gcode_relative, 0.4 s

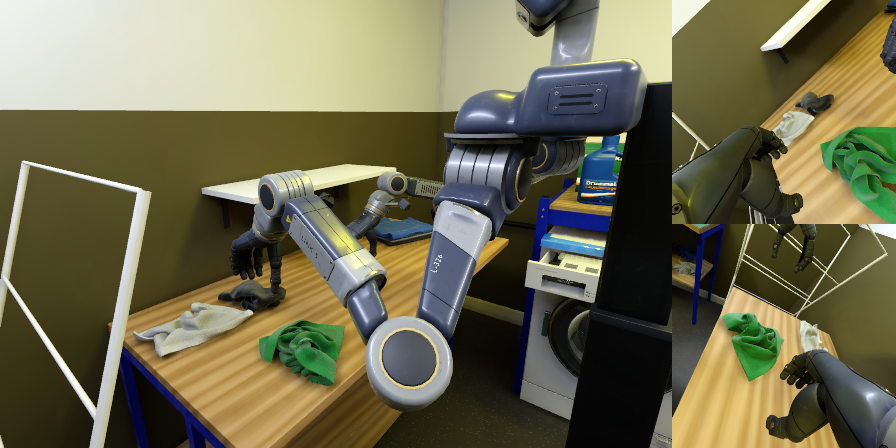R 470 24 977, 0 0 -100, 40 92 0, 53, tips 15 12 124, 21 80 125, 4 80 125, -12 81 122, -28 83 109. L 448 362 1054, 9 -2 -100, -98 16 -9, 59, tips 15 -10 125, 21 -84 126, 4 -84 125, -13 -84 122, -28 -87 109. Base. Camera -102 754 1354, 64 -71 -28, -75 -66 -3

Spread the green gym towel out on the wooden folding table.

T1 G91 G1 X-0.7 Y36.5 Z-27.4 A1.3 B-0.5 C5.4 S44.9
T1 M100 (thumb) 0.3 2.1 0.0
T1 M100 (index) -0.1 -1.7 0.0
T1 M100 (middle) 0.0 -1.7 0.0
T1 M100 (ring) 0.0 -1.7 0.0
T1 M100 (little) 0.1 -2.6 0.1
T2 G91 G1 X0.1 Y0.3 Z-0.1 A0.0 B0.0 C0.0 S59.2
